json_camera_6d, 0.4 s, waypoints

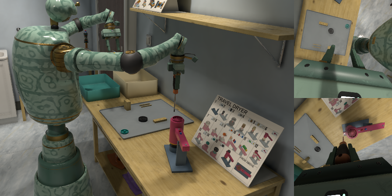R 145 -64 1328, 1 92 38, 13 38 -92, 32. L -206 -303 1656, 18 98 -3, -89 15 -43, 50. Base. Camera 792, 3 -93 -38
{"right": {"position": [0.145, -0.064, 1.328], "rotation": [0.992, -0.055, 0.118, 0.130, 0.378, -0.917], "gripper": 0.032}, "left": {"position": [-0.206, -0.303, 1.656], "rotation": [0.421, -0.105, -0.901, -0.889, 0.146, -0.433], "gripper": 0.050}, "base": [0.000, 0.000, 0.000]}

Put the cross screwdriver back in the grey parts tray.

{"right": {"position": [0.081, -0.106, 1.368], "rotation": [0.843, -0.350, 0.409, 0.522, 0.344, -0.781], "gripper": 0.023}, "left": {"position": [-0.203, -0.308, 1.574], "rotation": [0.344, -0.410, -0.845, -0.889, 0.147, -0.434], "gripper": 0.050}, "base": [0.000, 0.000, 0.000]}
